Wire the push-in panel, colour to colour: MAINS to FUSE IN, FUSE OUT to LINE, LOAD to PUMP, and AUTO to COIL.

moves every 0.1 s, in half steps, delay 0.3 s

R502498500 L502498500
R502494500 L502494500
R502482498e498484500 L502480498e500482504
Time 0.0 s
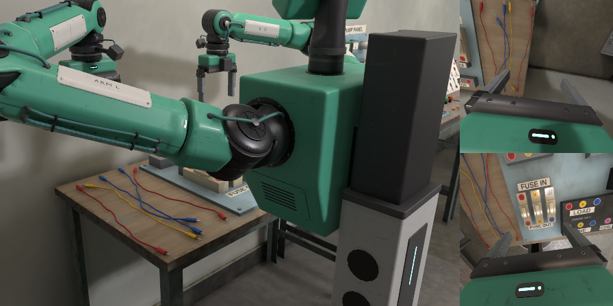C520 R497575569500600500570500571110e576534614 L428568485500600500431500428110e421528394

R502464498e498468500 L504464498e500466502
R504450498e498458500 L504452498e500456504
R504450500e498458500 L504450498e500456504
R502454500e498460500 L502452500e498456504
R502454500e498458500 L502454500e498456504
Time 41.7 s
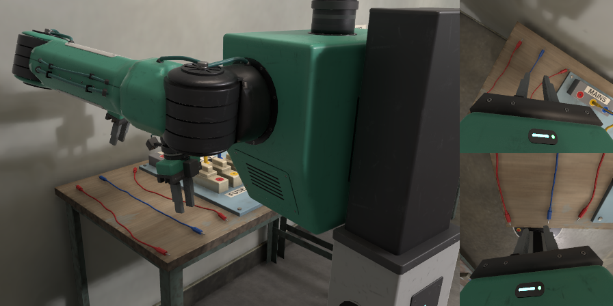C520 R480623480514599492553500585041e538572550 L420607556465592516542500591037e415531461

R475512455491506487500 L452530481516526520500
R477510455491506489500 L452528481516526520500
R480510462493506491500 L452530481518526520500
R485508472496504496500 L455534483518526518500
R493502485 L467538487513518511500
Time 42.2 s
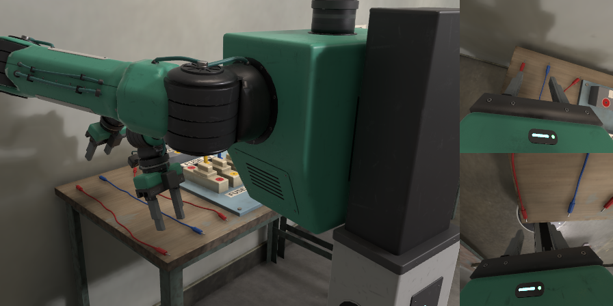C520 R473626469526595482559499581056e528576539 L406616551454580537563500578056e407534449

L481538494506508505500
R502498500 L494524499502502502500
hold
hold
hold
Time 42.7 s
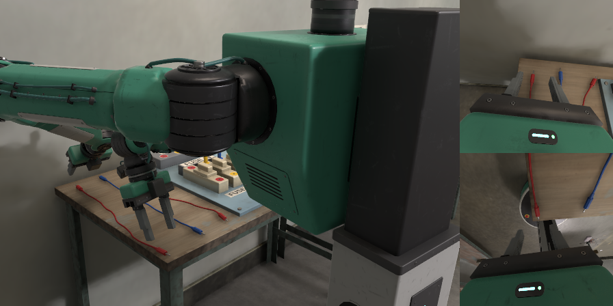C520 R469628462530593478561499579056e524578534 L395626547453569555576500565056e402542439

hold
R504498500498500500500
L502496502
hold
hold
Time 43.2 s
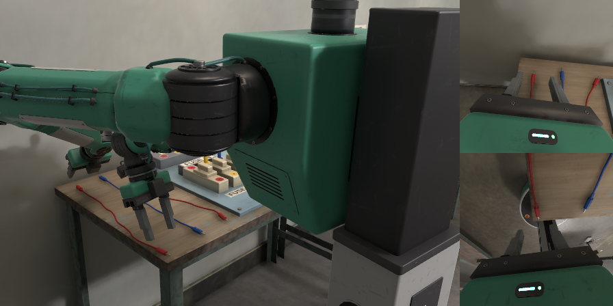C520 R469628462529593478561499579056e524578534 L395627547453569555576500565056e402543439

hold
L500514502500500500471
L493530505
L491540507
L491538505
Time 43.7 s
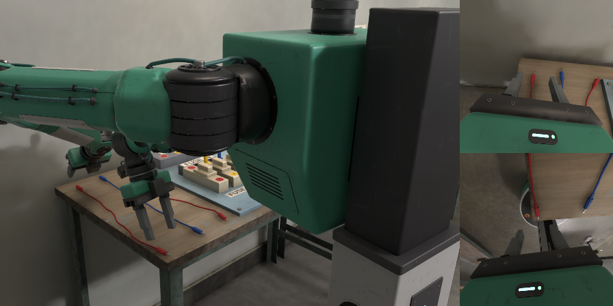C520 R469628462530593477561500579056e524578534 L395627548453569555576500565056e402542439

L496532502
R502498498 L500526500
L502524500
L502524500
L502514500
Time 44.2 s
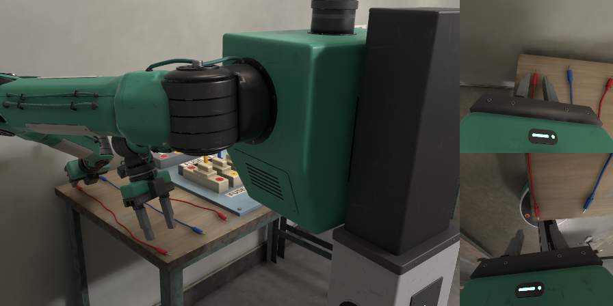C520 R469628462530593477561500579056e524578534 L392637549453569555576500565027e404549442

hold
hold
L502504500500500500473
hold
hold
hold
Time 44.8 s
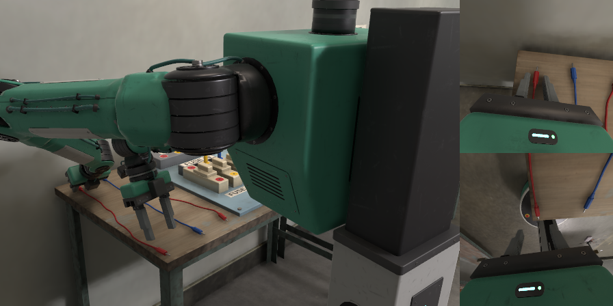C520 R469628462529593477561500579056e524578534 L392640549452568555576500565027e404552443

hold
hold
hold
L504504500
hold
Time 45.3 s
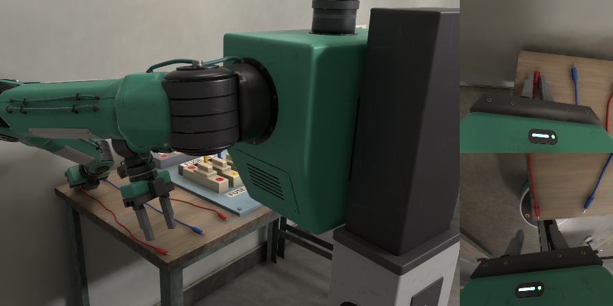C520 R469628462530593477561500579056e524578534 L392640549452568555575500566011e404552442

hold
R500498502498500498500 L504488498496498496500
R497498506495500493500 L506474499491496491500e501464508
R497496508493500491500e499510492 L507470495483494486500
R497496506491500489500 L509478491478492482500
R497496506491500487500 L511484487474490477500
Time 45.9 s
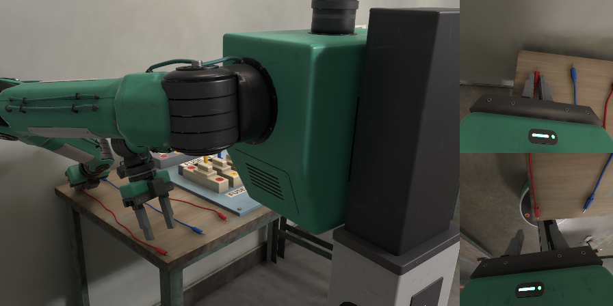C520 R469628463531592476561500579056e524578534 L392639549453570554575500566011e404551443

R495496506491500487500 L513484489474490475500
R497496506489500489500e491498491 L513486489474488475500
R497496506489500489500 L515486490475488473500
R497496508491500487500e487486493 L517484490475490473500
R495496506491500487500e487484493 L515484488477490473500
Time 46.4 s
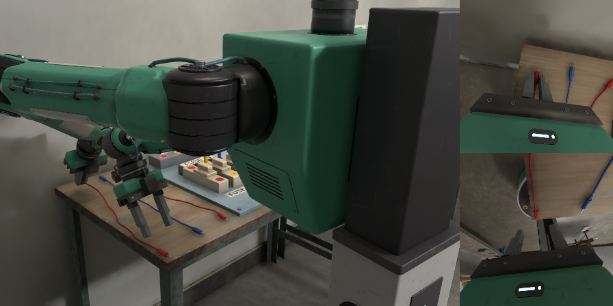C520 R467627464541586469561500579056e523580531 L394634547465587534569500572011e406541447

R495496506493500491500 L511486489482490478500
R498498504494500495500 L511486493488494485500
L509490495493498491500
R502498500
L502498498
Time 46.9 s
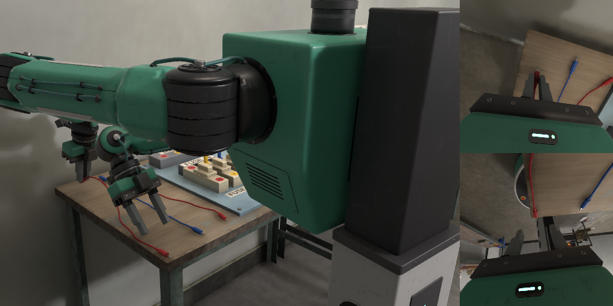C520 R465627466549578462561500579056e521578530 L397631544484598513562500578011e408541451

hold
hold
hold
R504498500
R506498501
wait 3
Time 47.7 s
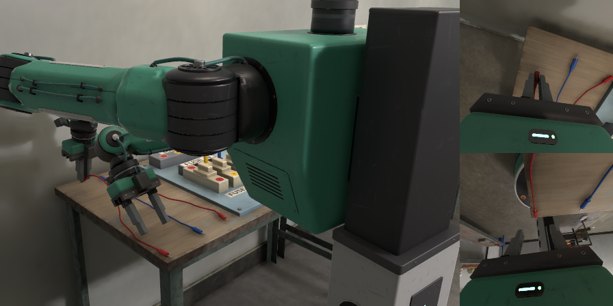C520 R465627466550578462561500579056e521578529 L398630544486598511562500579011e408541452

R511516495500502500471
R517534492500504498500
R519542490500506500500
R517542490500506500500
R513536493500506500500
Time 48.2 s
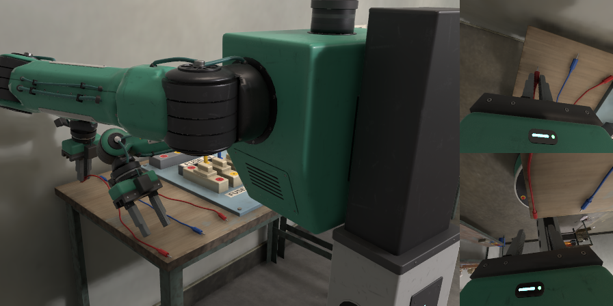C520 R467629466549578461562500579040e521579530 L398630544486598511562500579011e408541452

R509530495
R504526498
R502524500
R502516500
hold
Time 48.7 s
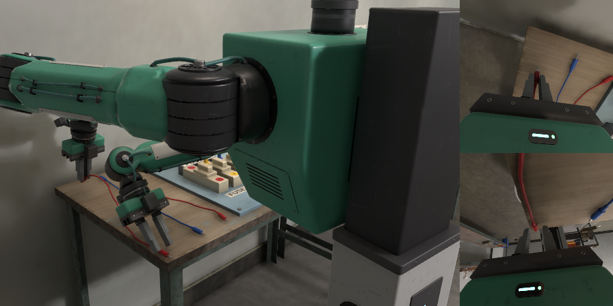C520 R470639464548578459565500576027e525585529 L398630544486598511562500579011e408541452

R504508498502500502473
hold
hold
R502508496500500500500
hold
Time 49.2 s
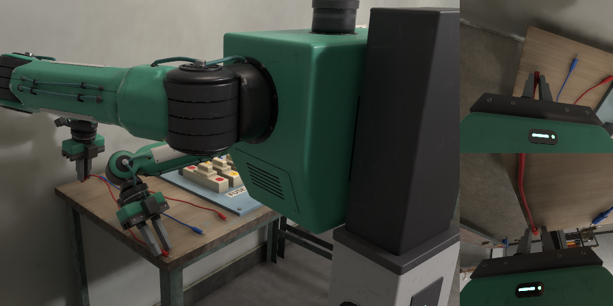C520 R470641464548578460565500576012e525586529 L398630544486598511562500579011e408541452

hold
R502482498 L513488507500494500500
R502454502502500504500 L524478517498486498500e515490528
R506428523507498511500 L532470519496476496500
R509420549514494518500 L533466515495470493500
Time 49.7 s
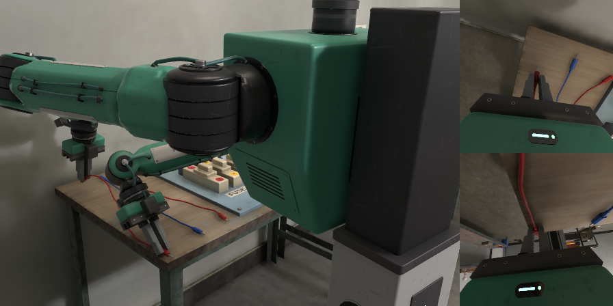C520 R470641464548578460565499576011e525586529 L398630544486598511562500579011e408541452

R513428570518492522500 L529466513495466491500
R520442578520492524500 L527466511495466489500
R526454583521492526500 L527464511495466489500
R529460584521490528500 L529462513495466489500
R531466584521490528500 L531460515497466488500e518490524
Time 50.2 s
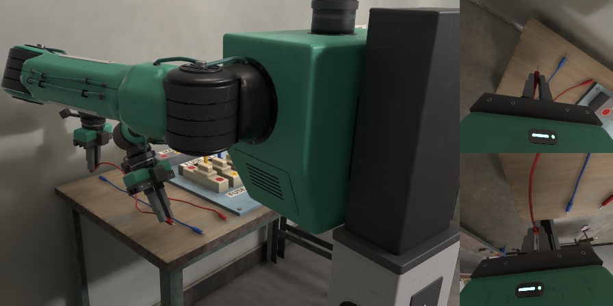C520 R471624476538588470562500579011e527575539 L405623549490599505540500592011e412538457

R531468584521490528500 L528458517497466486500e518490522
R531470584521492530500 L530456519497468486500e518496522
R531472584519492530500 L532458521499468486500e516498520
R527472583519490530500 L534458526502468484500e516498520
R526474583519490530500 L535458530502468482500e519502526
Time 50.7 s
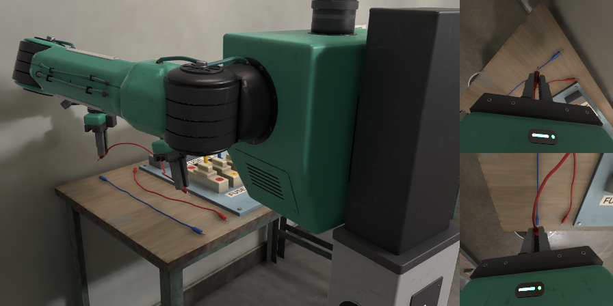C520 R478614498514599491555500584011e543563557 L412613553502600500509500600011e415535462

R522474583517492530500 L536460536502470480500e523506527
R517474584517492530500 L538462542504470480500e525506529
R511476586517490530500 L541470549504470478500e532512538
R507478585517490532500 L541478555506472479500
R501480585517490532500 L542490561508474477500
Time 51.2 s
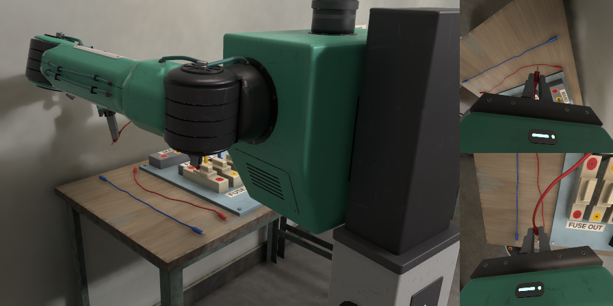C520 R485607521486599507547500588011e565555570 L421602562517598504480500598011e419533467

R497480584515492532500 L542498563510474477500
R491484584515492534500 L542510561512474477500
R486488581515490534500 L544518561515476475500
R480494578515490534500 L547526555517478474500
R474504576513490533500 L549530549517480474500e530544521
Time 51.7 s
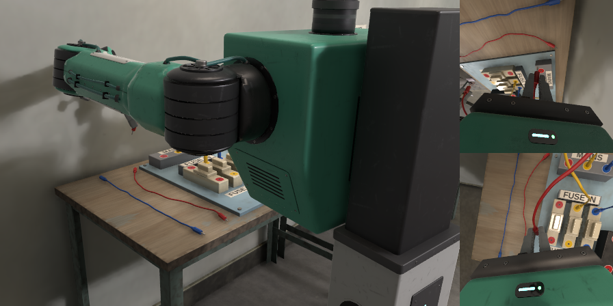C520 R485602544457588518540500592011e589553575 L432599578535592517456500590011e427538476

R471522569511492533500 L556532540519482476500
R472540559511492531500 L559532530518484478500
R480548536508494521500 L547536513514488483500
R490546515503498510500 L532534501509494491500
R496528500502500504500 L517518496
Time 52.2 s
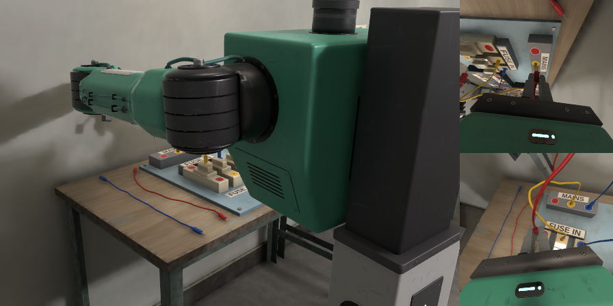C520 R479605565431569523531500595011e606559573 L446607592550578538440500580011e433549480

R498510496 L507504495500500498500
hold
hold
hold
hold
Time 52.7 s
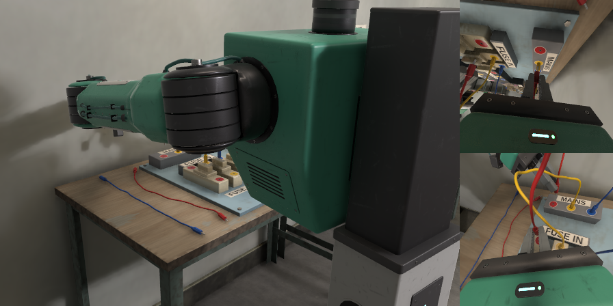C520 R477613568426563523529499596011e609567571 L452613594553573543436500577011e432557478

R498498496 L499498494
R496496496 L497498492
hold
hold
hold
R504518498 L498510496
